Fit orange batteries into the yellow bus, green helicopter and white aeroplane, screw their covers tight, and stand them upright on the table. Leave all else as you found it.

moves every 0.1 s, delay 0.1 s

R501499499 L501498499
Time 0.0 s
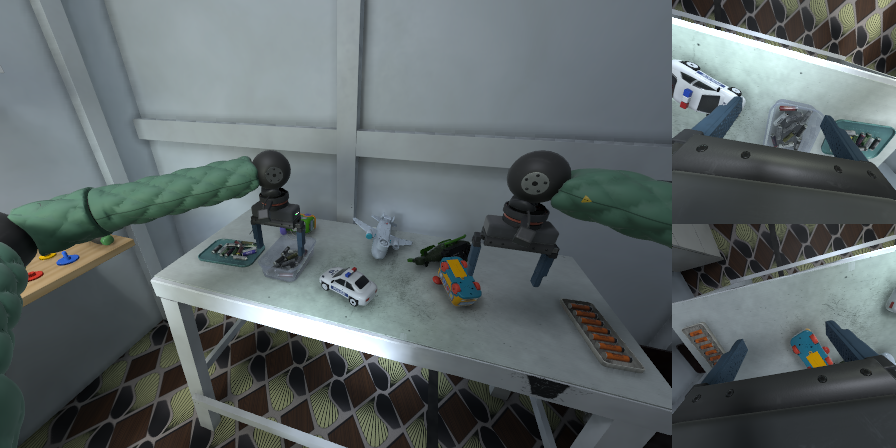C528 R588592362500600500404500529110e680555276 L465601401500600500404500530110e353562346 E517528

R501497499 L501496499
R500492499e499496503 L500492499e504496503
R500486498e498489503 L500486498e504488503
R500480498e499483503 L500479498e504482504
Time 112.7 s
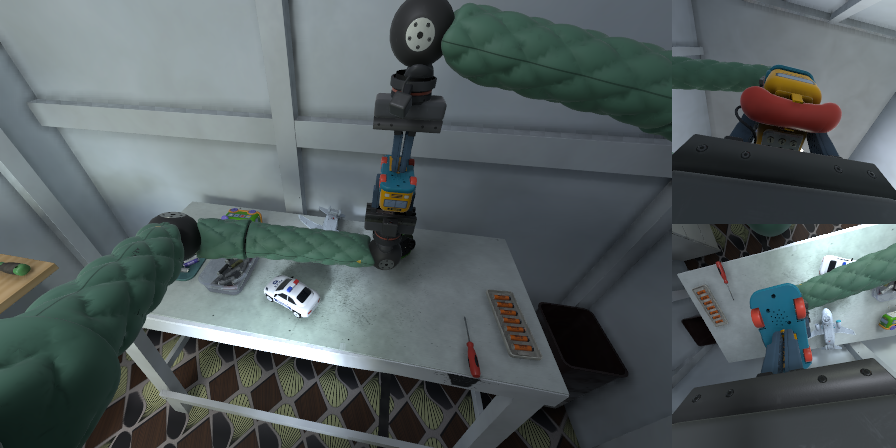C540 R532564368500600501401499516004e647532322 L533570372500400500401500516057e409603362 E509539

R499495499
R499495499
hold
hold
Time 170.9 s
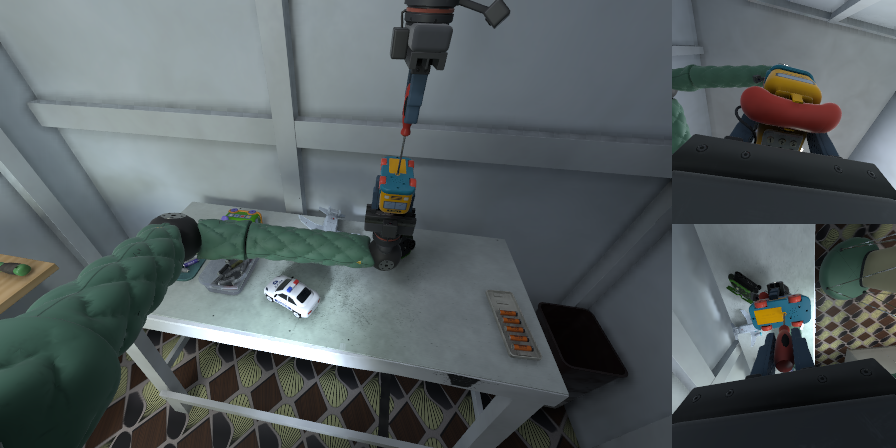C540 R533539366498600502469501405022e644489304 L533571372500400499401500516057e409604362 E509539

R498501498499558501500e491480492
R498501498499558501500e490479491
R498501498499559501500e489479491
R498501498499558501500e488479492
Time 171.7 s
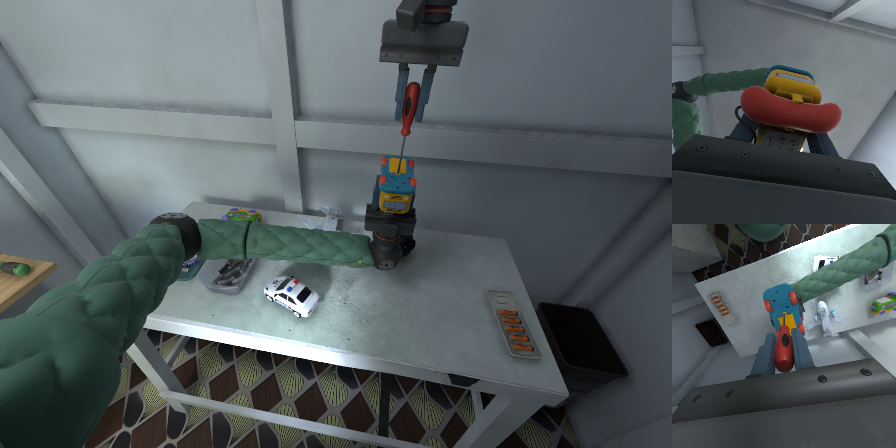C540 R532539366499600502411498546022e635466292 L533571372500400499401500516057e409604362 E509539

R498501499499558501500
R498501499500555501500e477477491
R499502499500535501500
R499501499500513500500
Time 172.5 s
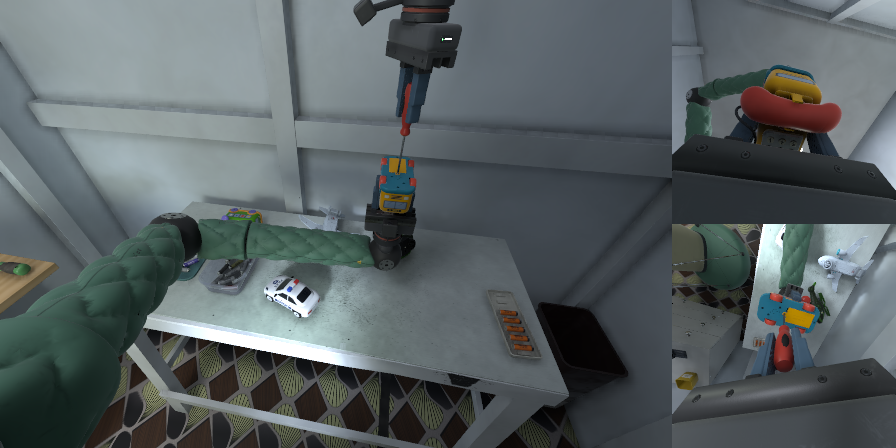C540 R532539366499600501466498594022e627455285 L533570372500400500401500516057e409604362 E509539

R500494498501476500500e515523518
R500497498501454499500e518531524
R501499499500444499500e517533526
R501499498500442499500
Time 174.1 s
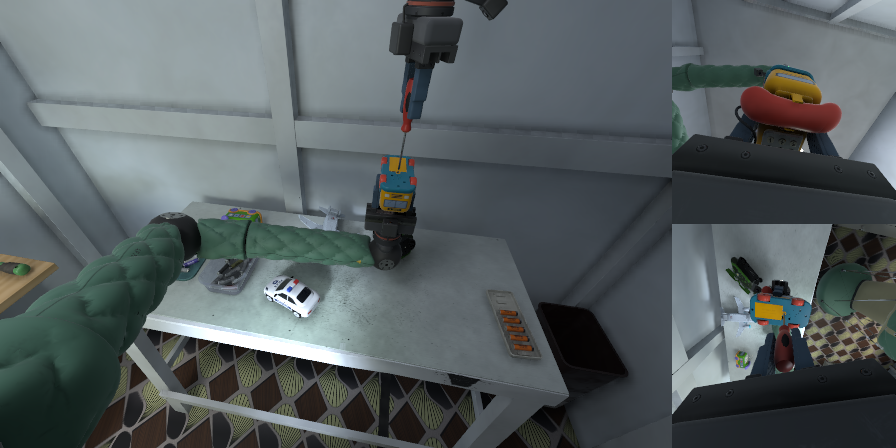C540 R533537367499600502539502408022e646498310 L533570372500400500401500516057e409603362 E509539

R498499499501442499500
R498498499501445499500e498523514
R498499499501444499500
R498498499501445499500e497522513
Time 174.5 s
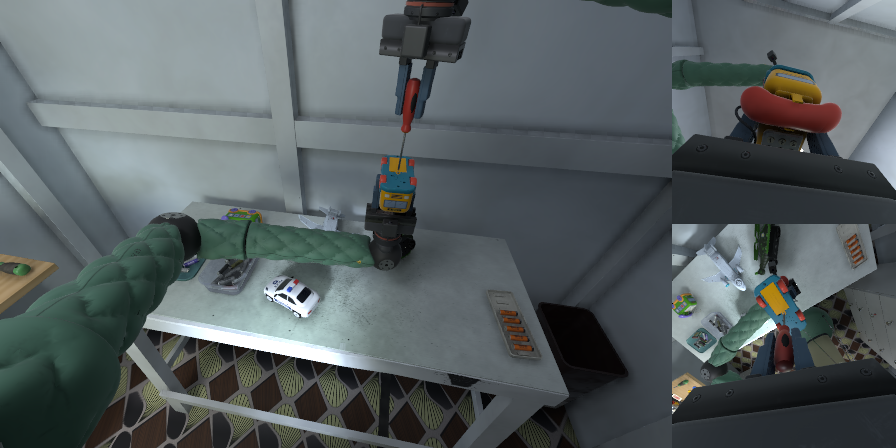C540 R533537367498600502595502469022e646507315 L533570372500400500401500516057e409603362 E509539

R498499499501445499500
R498498498501445499500e496521513
R498499498501457499500
R499498499501477499500
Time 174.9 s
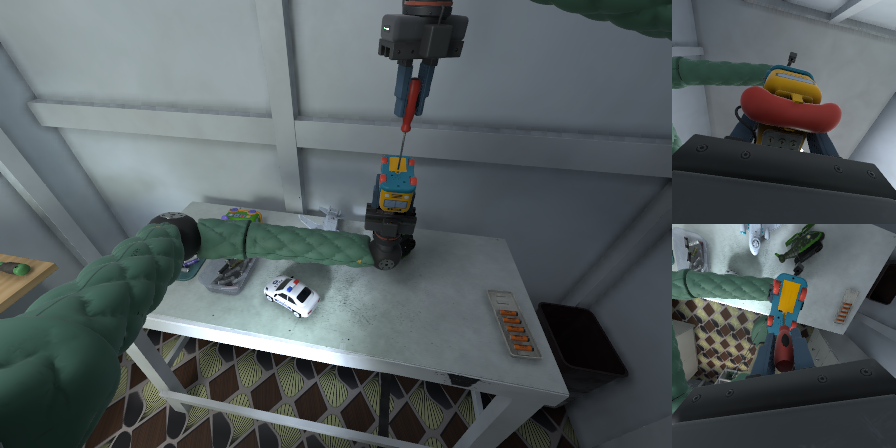C540 R532538367498600502591501542022e645514319 L533570372500400500401500516057e409603362 E509539

R499499499500491500500
R499499498500497500500
R499499498
hold
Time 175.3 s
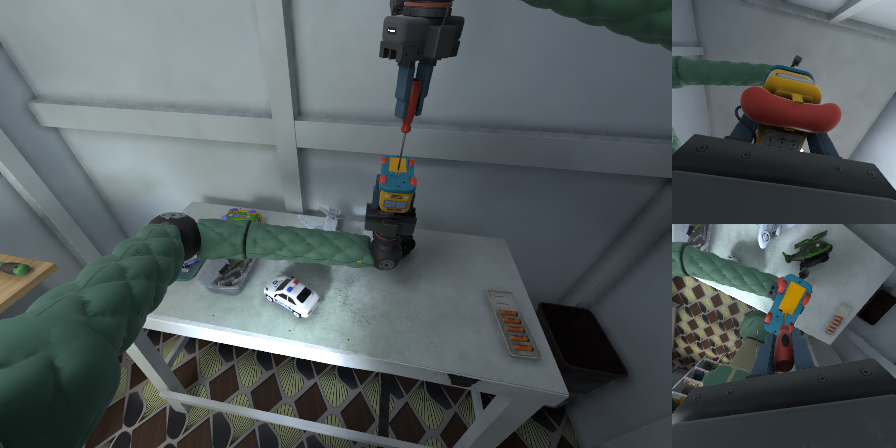C540 R532538367498600502586500550022e645515319 L533570372500400500401500516057e409603362 E509539

hold
R499503499499503500500
R499506500499510501500
R500504500500528501500e501498498
R500502499500546501500e501488494
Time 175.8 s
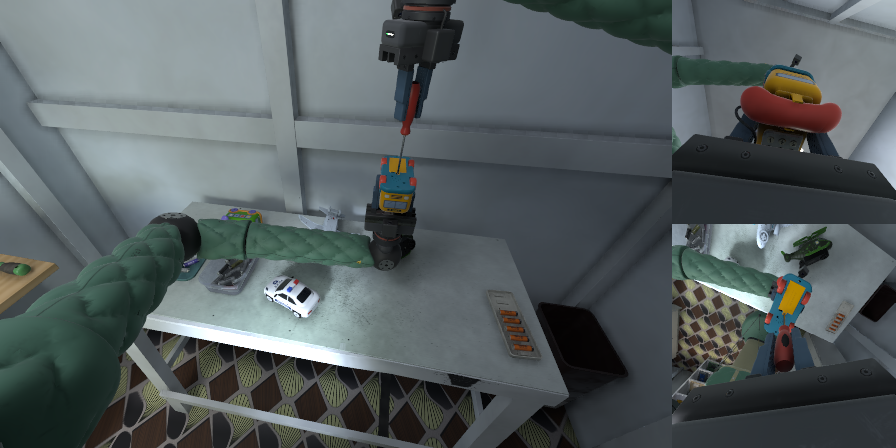C540 R532539367498600501592501540022e645515318 L533571372500400500401500516057e409604362 E509539

R500500498499554501500
R500500498499556501500e500486493
R500501499499556501500
R500501499499556500500e499485493
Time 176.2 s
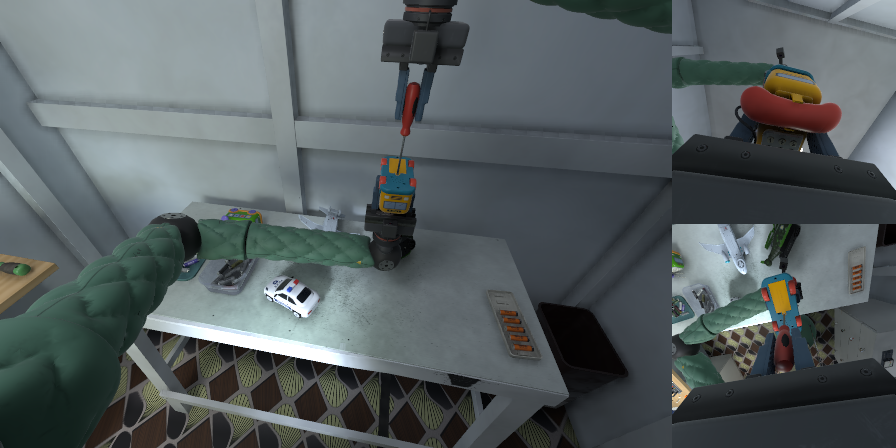C540 R533539367498600501593503463022e646506314 L533571372500400499401500516057e409604362 E509539

R500501499499557500500
R500501498499556500500e498484493
R500501497499558501500
R500501497499557500500e497483493
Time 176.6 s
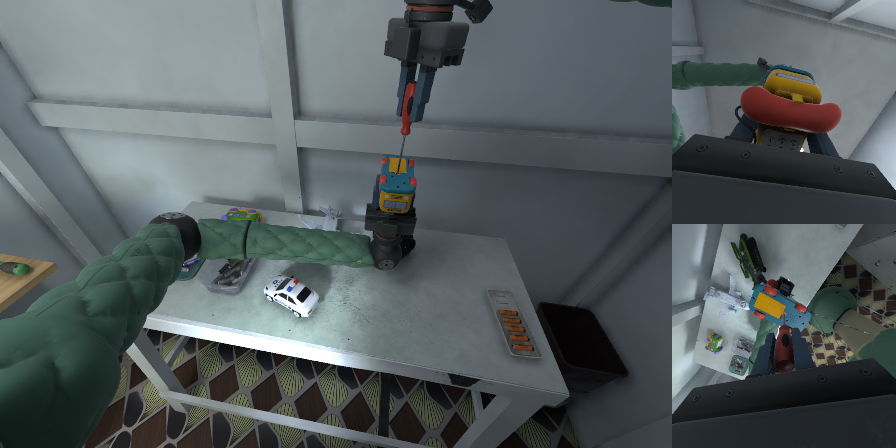C540 R533539367498600501534502406022e646498309 L533571372500400499401500516057e409603362 E509539

R499501497499557500500
R499501497499559500500e494481492
R498502497499558501500e493480492
R498501498499559501500e491479492
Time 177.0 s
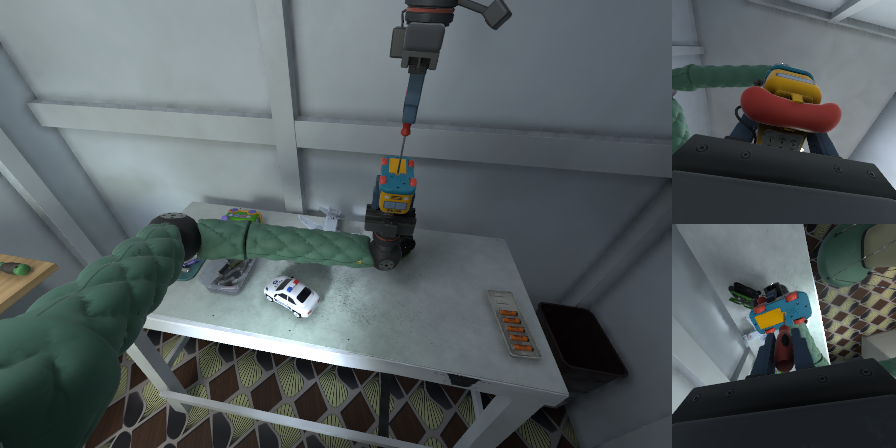C540 R533539366498600502451500413022e645488304 L533571372500400499401500516057e409603362 E509539

R498501498498559501500
R498501498498560501500e489480492
R498501498499559501500
R498501498499559501500e486477491
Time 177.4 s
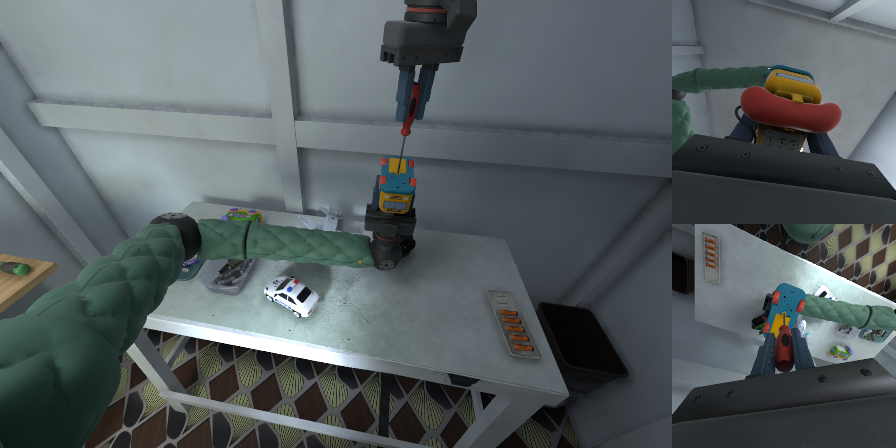C540 R533539366498600501402498481022e641477298 L533571372500400499401500516057e409604362 E509539

R498501498499560501500
R498501499499560501500e482475491
R498501499499559501500
R498500499499559501500e478475490
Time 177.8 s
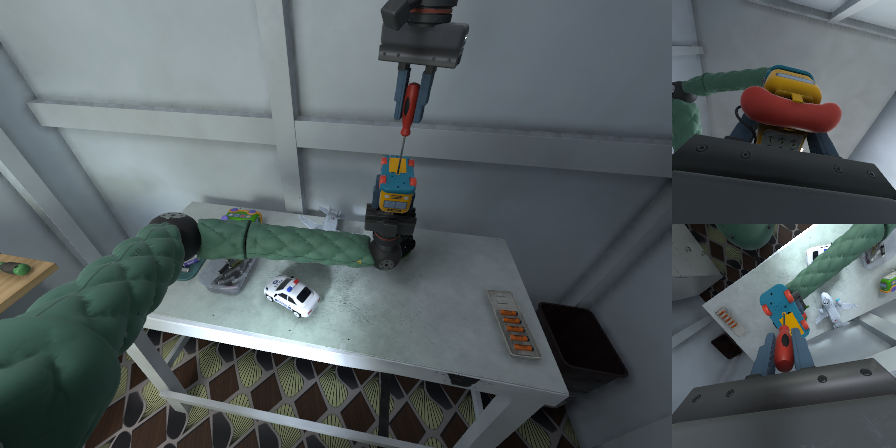C540 R532539366498600501424497564022e634465291 L533571372500400499401500516057e409604362 E509539

R498498499499545501500
R499494499500522500500
R500493498500493500500
R501495498501464500500e511521517
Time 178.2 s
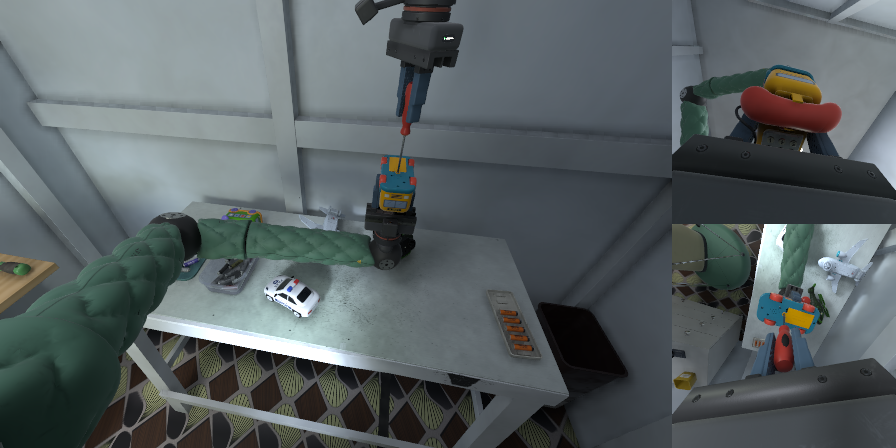C540 R532538366498600502464498593022e632460288 L533570372500400500401500516057e410603362 E509539

R502498499501448499500e514528522
R501498498501442499500e515532524
R500498498501441499500e514533524
R500499498501442499500e512532523
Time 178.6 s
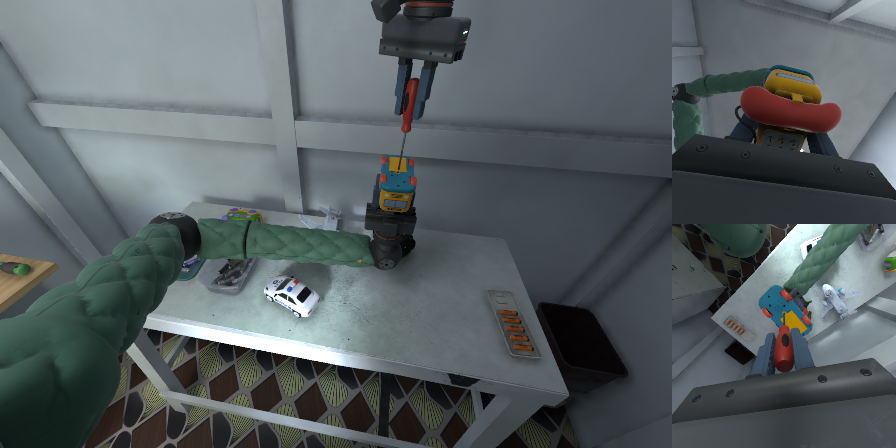C540 R533538366498600502409497542022e638472295 L533570372500400500401500516057e409603362 E509539

R500499498501442499500e510531522
R500498498501442499500
R500498499501442499500e507529520
R500499500501441499500
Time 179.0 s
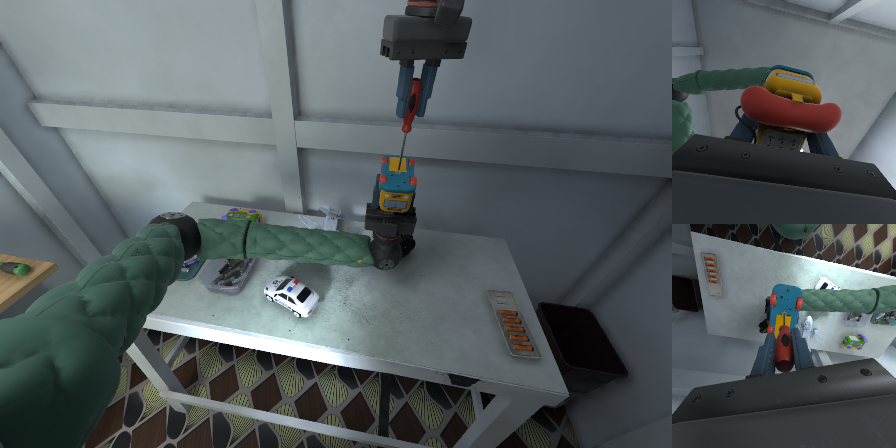C540 R533538366498600502410499457022e643483301 L533570372500400500401500516057e409603362 E509539

R500499500501442499500e504528518
R500499500501442499500
R499498499501441499500e502526517
R499499500502442499500
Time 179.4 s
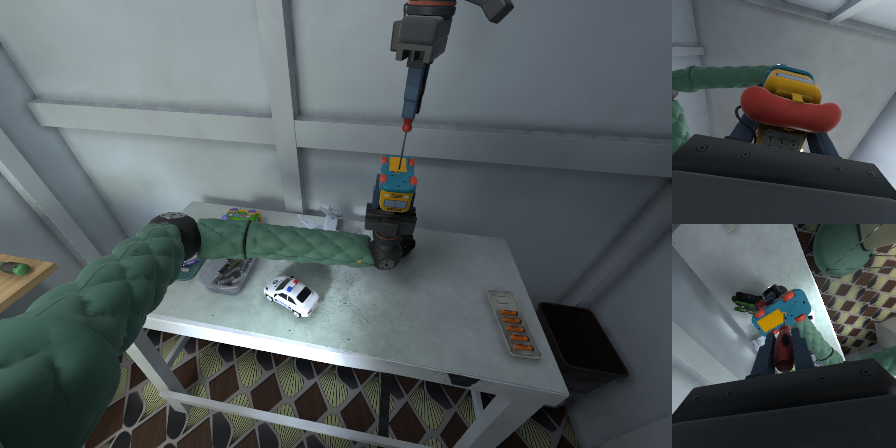C540 R533537366498600501475501403022e645494307 L533570372500400500401500516057e409603362 E509539

R498499500502442499500e501525516
R498499500501442499500
R498498499501444499500e498524516
R498499499501444499500e498523514
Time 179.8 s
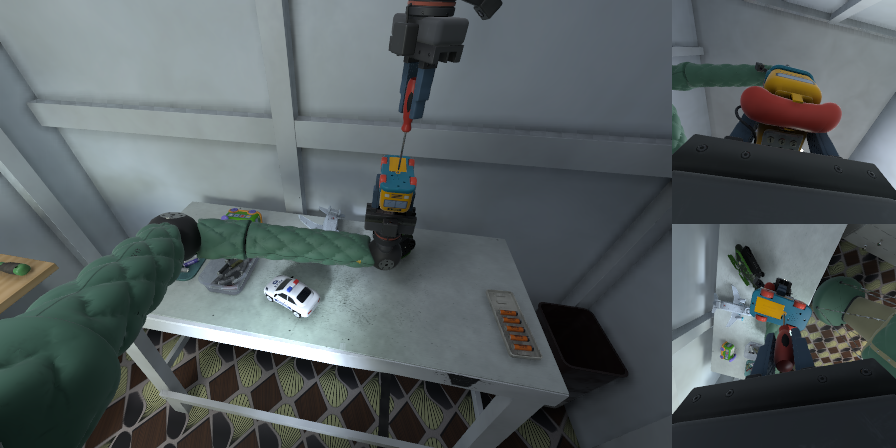C540 R533538367498600501557502418022e646503313 L533570372500400500401500516057e409603362 E509539

R498498499501444499500
R498499499501445499500e497523514
R498499499501444499500
R498498498501445499500e497522513
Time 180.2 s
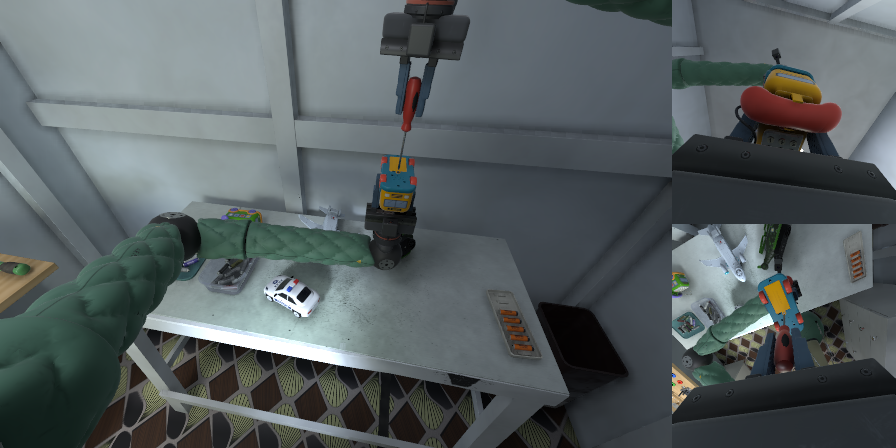C540 R533538367498600501599502487022e645511317 L533570372500400500401500516057e409603362 E509539

R498499499501449499500
R498499499501466500500e497515508
R498499498501483500500
R499498498500494500500
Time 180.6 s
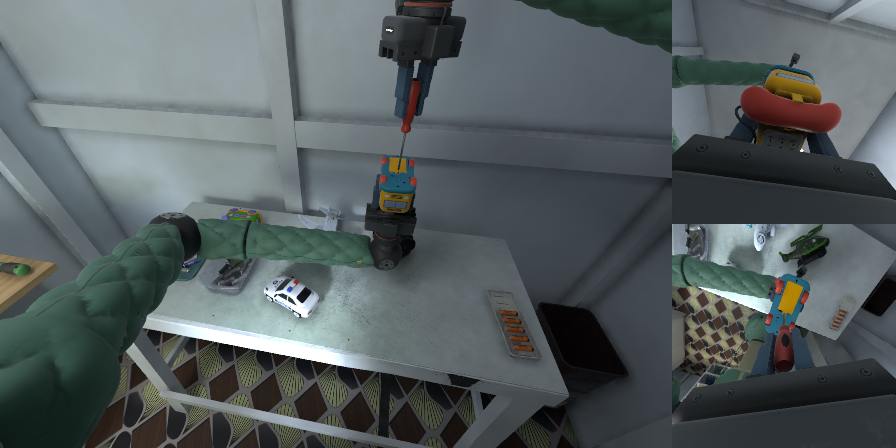C540 R532538367498600501588501547022e645516319 L533570372500400500401500516057e409603362 E509539

R499498498500498500500
hold
hold
R499499499500501500500
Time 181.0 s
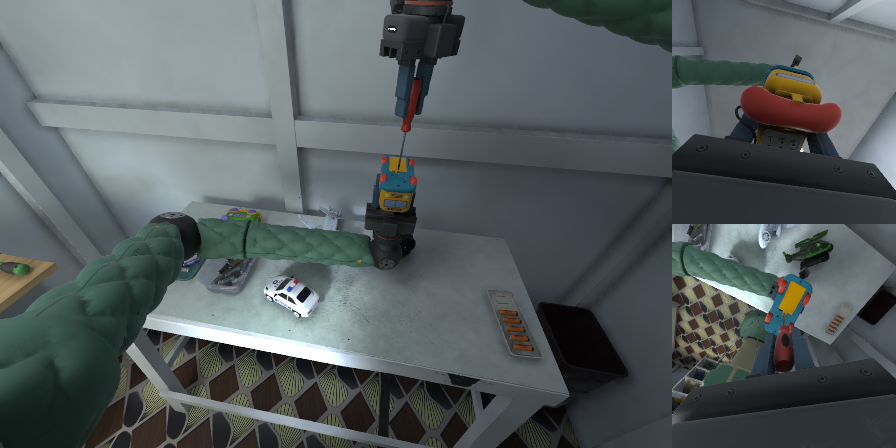C540 R532537367498600502587501550022e645516320 L533570372500400500401500516057e409603362 E509539

R499503499500504500500
R500506499500509500500
R500504499500527501500e502498498
R500502499499546501500e502490495
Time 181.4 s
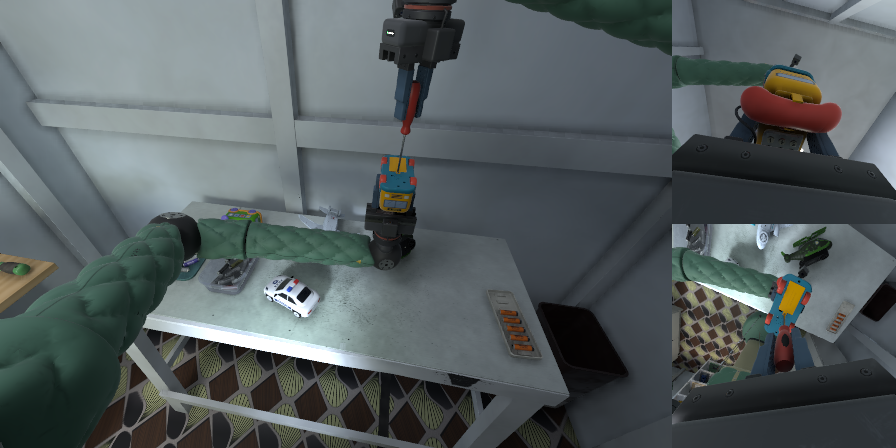C540 R532539367498600502592502540022e646515319 L533571372500400500401500516057e409603362 E509539

R500501498499555501500
R500501498499556501500e501489494
R501501499499557501500e500486493
R500501499499556501500
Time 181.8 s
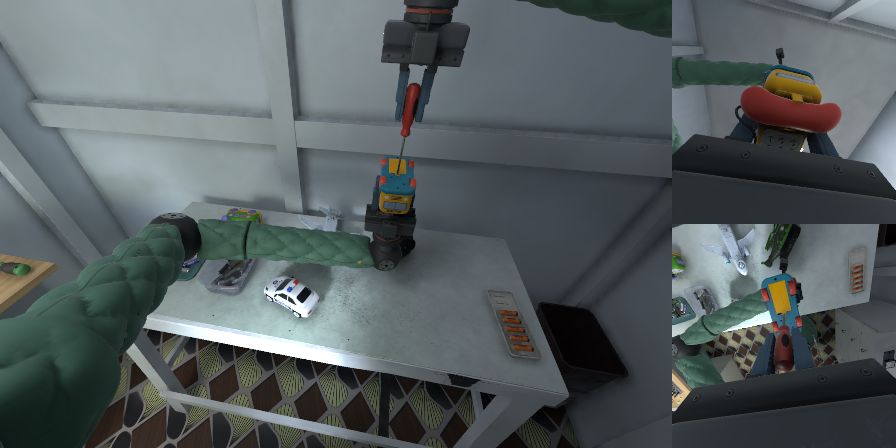C540 R533539367497600502593503462022e647508315 L533571372500400499401500516057e409604362 E509539

R500501498499557501500e499485493
R500501498498557501500
R499501497498556501500e497484493
R499501497499557500500
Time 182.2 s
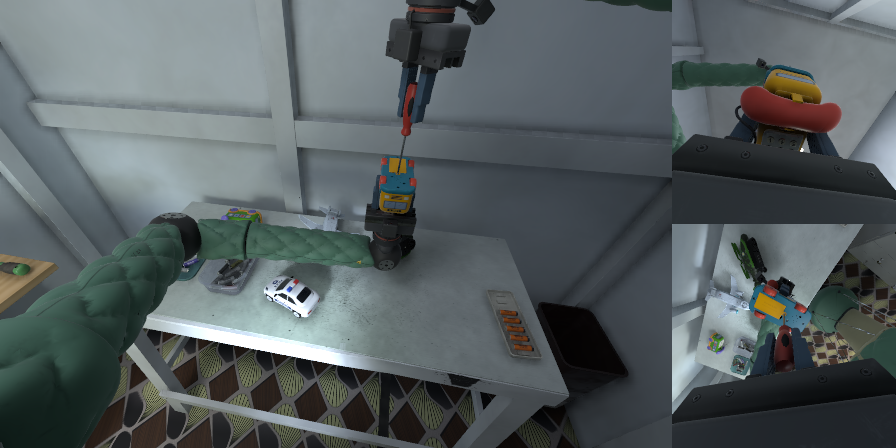C540 R533539367497600502534502406022e647500310 L533571372500400499401500516057e409604362 E509539

R499501497499556500500e495482493
R499501498498557501500
R498501498498558501500e494482493
R498501498499558501500
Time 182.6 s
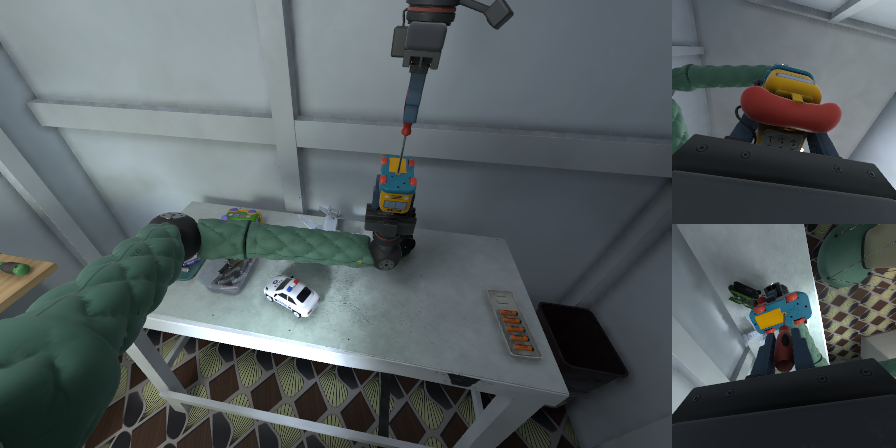C540 R533539366497600501453500412022e645490305 L533570372500400499401500516057e409604362 E509539

R498501497499560501500e492479492
R498501497499560501500e490477491
R498501498499558501500
R498501498498558501500e488480493
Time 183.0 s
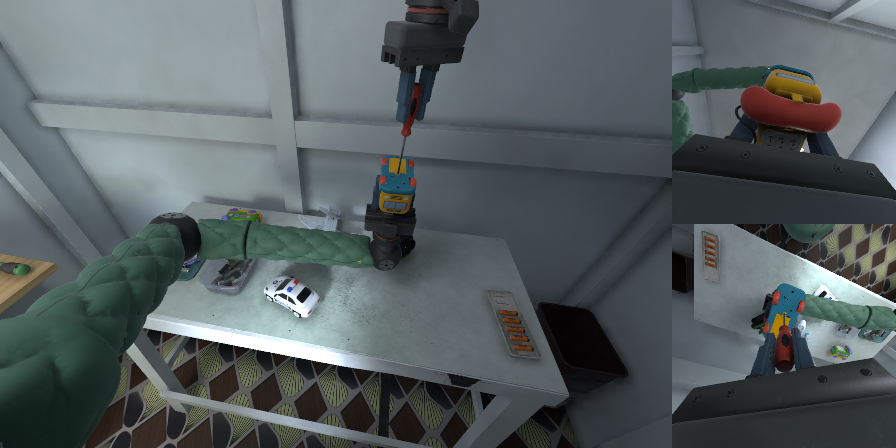C540 R533539366498600502402498481022e642480299 L533571372500400499401500516057e409604362 E509539

R498501499498558501500e485477491
R497501499499559501500
R497501499499560501500e482476491
R498501499499559501500
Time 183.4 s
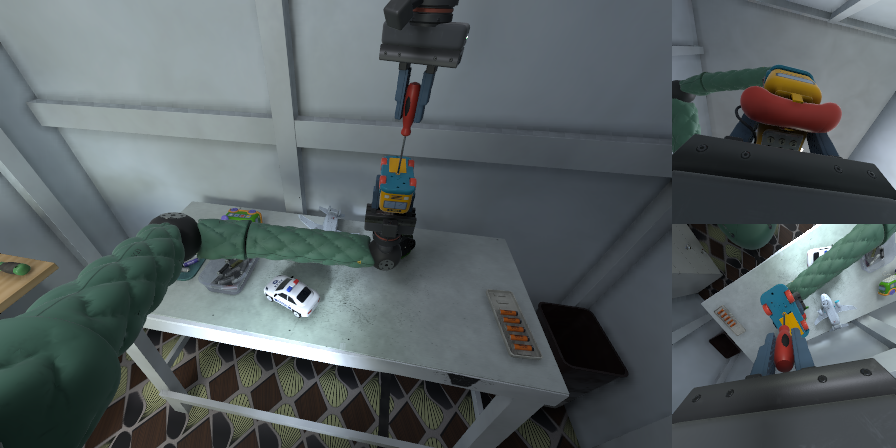C540 R532539366498600502422497562022e636468292 L533570372500400499401500516057e409603362 E509539

R499499499499549501500e482479492
R499496499500526501500
R500493499500497500500
R500495498501468499500e508519517
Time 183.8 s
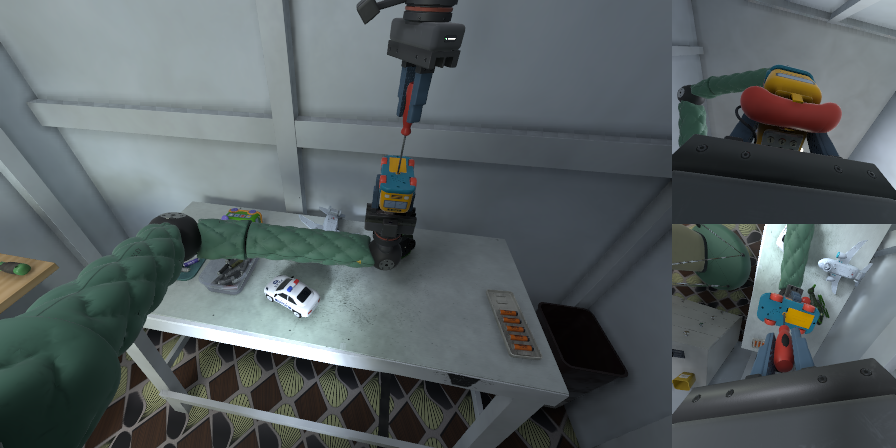C540 R532538366497600502464497593022e633462289 L533570372500400500401500516057e410603362 E509539

R501498498501449499500e514528522
R501499499501443499500
R501499498501442499500e513533523
R501498498501441499500e511531521
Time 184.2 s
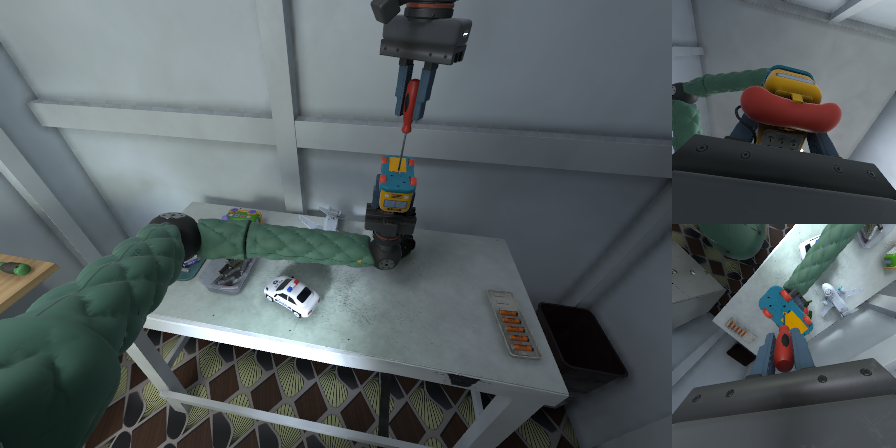C540 R533538366498600501411497545022e639474296 L533570372500400500401500516057e409604362 E509539

R500498498502441499500e510530520
R499498498502441499500
R500499499501442499500e506529520
R501499500501441499500
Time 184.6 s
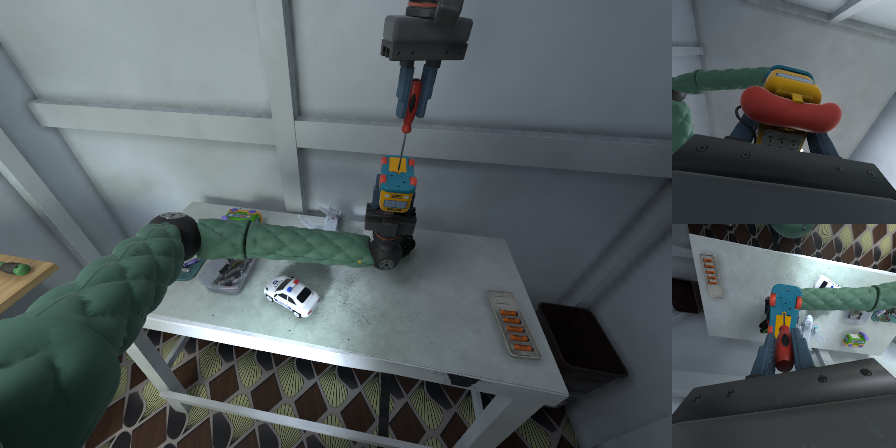C540 R533538366498600502408499460022e644485302 L533570372500400500401500516057e409603362 E509539

R500499500501441499500e503528518
R499499500502442499500
R499498499502441499500e501526517
R499499499502441498500
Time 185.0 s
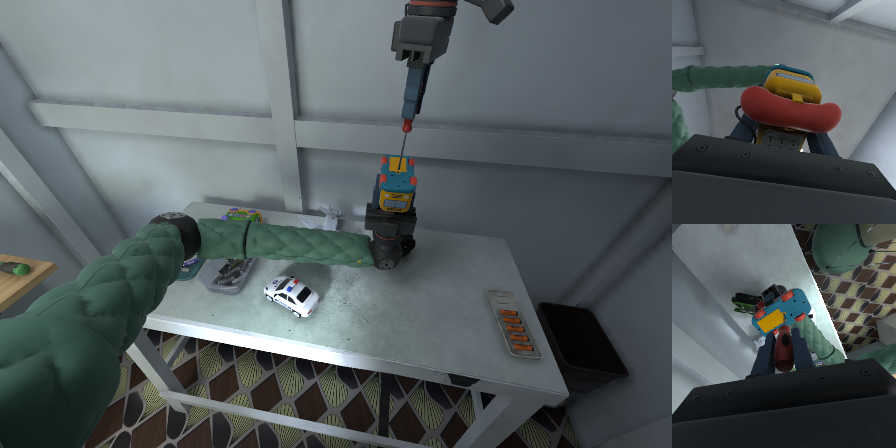C540 R533537366497600502472501404022e646495307 L533570372500400500401500516057e409603362 E509539

R498499500502442499500e498524517
R498499500501443499500
R498498500501445499500e498523515
R498499500502444499500
